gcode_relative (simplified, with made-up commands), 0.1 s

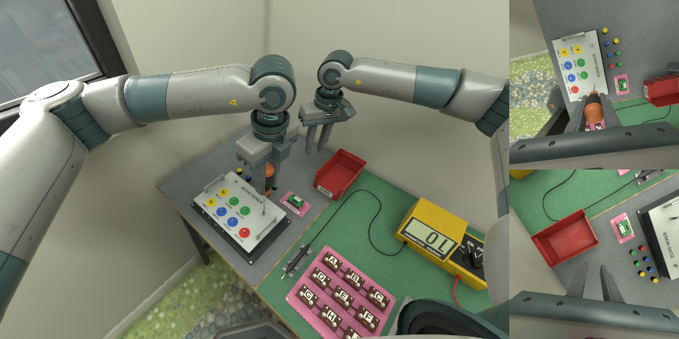R 606 -312 124, 1 0 -100, 1 100 0, 30. L 452 -114 190, 0 0 -100, 51 -86 0, 29. Base. Head -12 49. Camera 133 -19 628, 64 -13 -76, -21 -98 0

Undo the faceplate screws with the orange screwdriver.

T2 G91 G1 X-0.6 Y-0.1 Z-0.3 A0.4 B-0.3 C-11.6 S0.0
